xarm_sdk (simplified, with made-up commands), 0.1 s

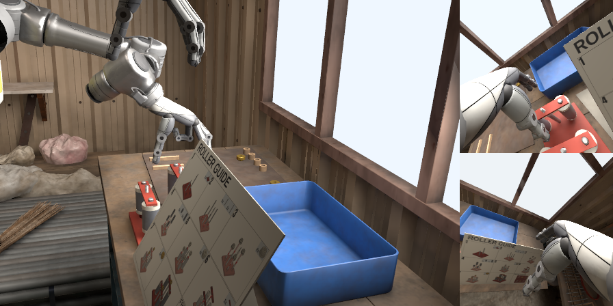R 596 -373 470, 0 0 -100, 100 -6 0, 104, tips 9 -10 133, 25 112 135, 7 113 135, -11 113 131. L 603 -52 188, 4 -3 -100, -94 -34 -2, 101, tips 9 8 133, 25 -109 135, 7 -109 135, -11 -44 71. Base. Camera 715 -1088 569, 0 94 -33, 100 1 4
right.set_servo_cartesian([595.9, -373.0, 469.7, -179.8, -0.2, 86.3])
right.set_gripper_position(850)
right.move_thumb(8.8, -10.0, 133.1)
right.move_index(24.9, 112.3, 134.9)
right.move_middle(6.5, 112.7, 135.3)
right.move_ring(-11.4, 113.1, 131.3)
left.set_servo_cartesian([603.3, -51.9, 188.2, -178.6, -2.3, -70.0])
left.set_gripper_position(831)
left.move_thumb(9.0, 8.4, 133.3)
left.move_index(25.3, -109.4, 135.4)
left.move_middle(6.9, -108.9, 135.2)
left.move_ring(-10.6, -43.8, 70.8)
base.move(0.0, 0.0, 0.0)

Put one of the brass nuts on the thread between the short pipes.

right.set_servo_cartesian([595.8, -372.9, 469.8, -179.8, -0.1, 86.3])
left.set_servo_cartesian([619.8, -35.0, 194.7, -178.6, -2.2, -71.5])
left.set_gripper_position(697)
left.move_thumb(10.5, -0.7, 133.4)
left.move_index(25.4, -99.6, 135.3)
left.move_middle(7.0, -97.9, 135.2)
left.move_ring(-10.6, -43.8, 70.9)
base.move(-0.1, 0.1, 0.0)
